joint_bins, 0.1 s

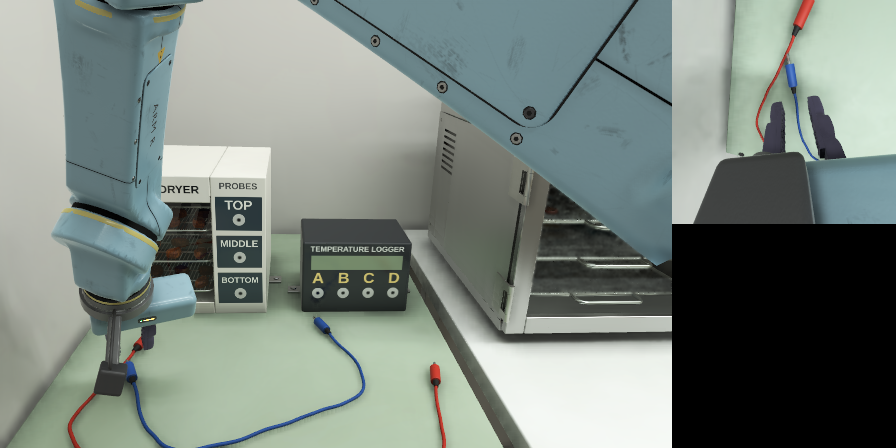R joints -53 55 -12 98 -29 4 52, 516 417 69, 41 18 -89, 40 -92 0, 24. Torso joints 533. Camera -14 233 396, 94 -10 -32, -10 -99 4

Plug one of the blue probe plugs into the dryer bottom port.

129 127 129 128 128 129 127 85 128
